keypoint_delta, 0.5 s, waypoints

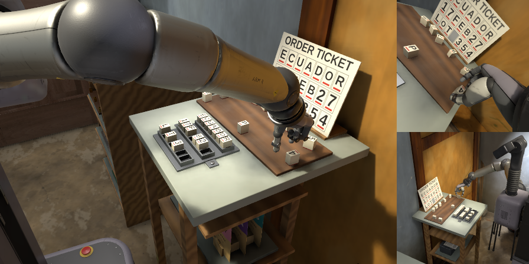R 174 403 556, -10 99 13, 81 0 59, 22, tips 12 16 105, 13 63 105, 5 37 62, -8 34 55. Base. Camera 1261, -1 55 83, 100 2 0

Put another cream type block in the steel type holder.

R516503488501501513519500500t500500500i500499500m500500500r500500500 B500500500
